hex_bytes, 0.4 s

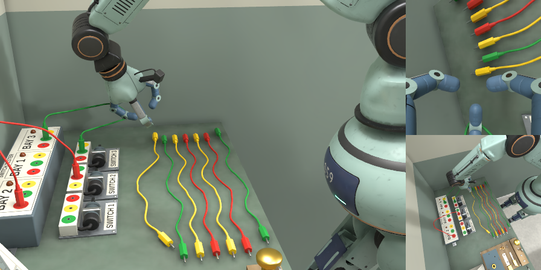R -134 418 1009, 36 85 39, -58 53 -62, 39, tips 0 -27 133, 23 13 133, -23 17 133. Base. Camera 483, 0 42 91, 100 0 0

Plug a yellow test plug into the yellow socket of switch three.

7F37D2A867F285188EBE480080080080080080080A7EE801806804807
